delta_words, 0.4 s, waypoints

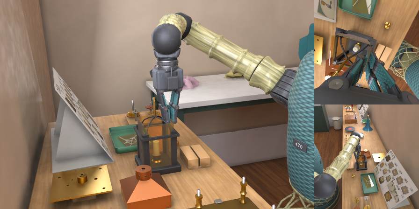R 24 302 888, 0 100 -1, 96 0 27, 8. Camera 462, -1 28 96, 100 4 0

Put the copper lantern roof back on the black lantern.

R left 7 up 85 near 19 tipaway 0 open 1
